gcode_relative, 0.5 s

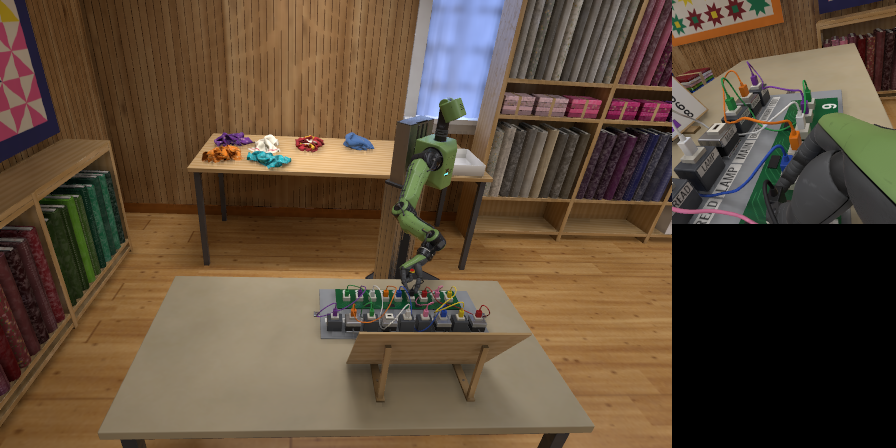R 447 -785 896, 49 -50 -71, -72 -70 -1, 6, tips 15 31 124, 16 58 126, 7 45 62, -10 43 55. Base. Camera 1021 -1890 1801, -58 66 -47, 73 68 6

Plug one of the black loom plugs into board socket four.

G91 G1 X0.3 Y-0.4 Z-7.2 A-0.6 B1.0 C1.7 S0.0
M100 (thumb) 2.3 16.2 -9.1
M100 (index) 3.6 -14.6 -11.1
M100 (ring) 0.0 0.0 1.1
